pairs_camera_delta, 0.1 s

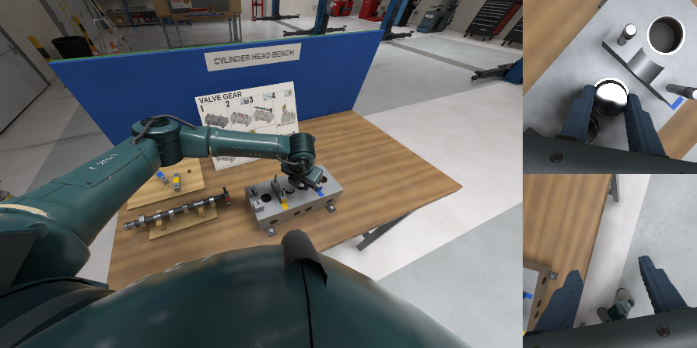R 472 -24 260, 20 44 88, 76 50 -42, 58. L 134 33 585, 21 43 88, 78 47 -41, 31. Base. Head 10 49. Camera 568, 0 -66 -75

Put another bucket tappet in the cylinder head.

R: position x=+0 y=+0 z=+0 | L: position x=+0 y=+1 z=+1 grip=-31
